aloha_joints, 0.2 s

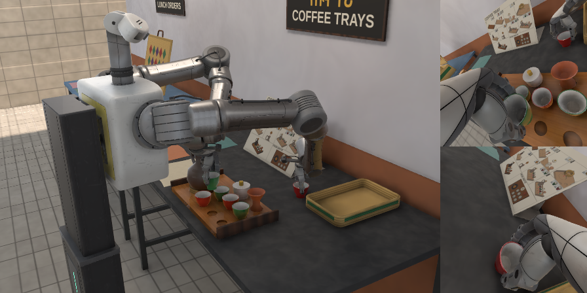R joints 85 31 -128 72 8 3 102, 722 -44 44, 1 0 -100, 64 77 0, 50, tips 13 14 134, 26 80 135, 7 80 136, -11 47 60. L joints 102 13 -102 125 -105 97 -7, 350 24 166, 1 0 -100, -78 -63 -1, 49, tips 13 -17 134, 26 -81 135, 7 -82 136, -11 -47 60. Torso joints 785. Base. Camera -377 -1197 828, 50 79 -36, 84 -55 -4
[1.774, 0.219, -1.780, 2.178, -1.833, 1.691, -0.124, 0.47, 0.013, -0.017, 0.134, 0.026, -0.081, 0.135, 0.007, -0.082, 0.136, -0.011, -0.047, 0.060, 1.489, 0.547, -2.235, 1.256, 0.142, 0.047, 1.772, 0.48, 0.013, 0.014, 0.134, 0.026, 0.080, 0.135, 0.007, 0.080, 0.136, -0.011, 0.047, 0.060, 0.785, 0.000, 0.000, 0.000]

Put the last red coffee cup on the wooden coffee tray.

[1.724, 0.178, -1.828, 2.145, -1.883, 1.675, -0.098, 0.33, 0.016, -0.026, 0.134, 0.025, -0.077, 0.135, 0.007, -0.079, 0.135, -0.011, -0.047, 0.060, 1.489, 0.547, -2.235, 1.255, 0.142, 0.047, 1.772, 0.34, 0.013, 0.023, 0.133, 0.026, 0.075, 0.135, 0.007, 0.075, 0.134, -0.011, 0.047, 0.060, 0.785, 0.000, 0.000, 0.000]
